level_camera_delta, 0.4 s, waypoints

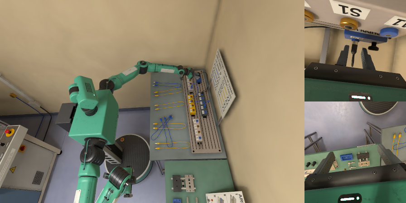R -228 925 98, 0 100 0, 0 0 100, 110. L 316 1212 1077, 86 51 2, -3 1 100, 32. Base. Camera 1298, -10 83 55, 99 12 0

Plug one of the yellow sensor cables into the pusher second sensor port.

R499500500500500500500 L410418480499500527500 B500500500
